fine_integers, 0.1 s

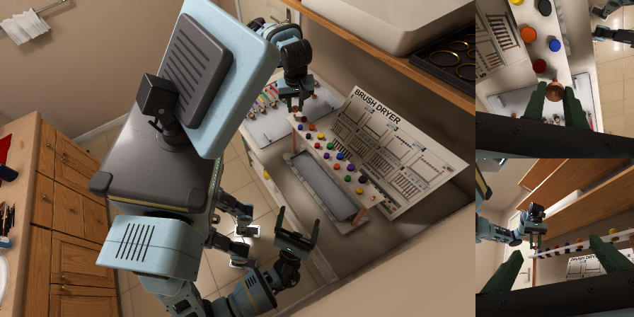R 356 -75 196, 18 71 68, 93 -35 13, 99. L 339 285 300, 0 1 -100, -99 -10 0, 26. Base. Camera 339 -307 906, -24 51 -82, 97 14 -20
35609,-7466,19572,-7037,-6556,-18599,9950,33894,28474,29974,-23256,21034,39,2582,0,0,0

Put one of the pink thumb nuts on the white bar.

35630,-7451,19549,-7039,-6554,-18598,9950,33706,28543,28879,-23255,21042,52,0,-17,11,1
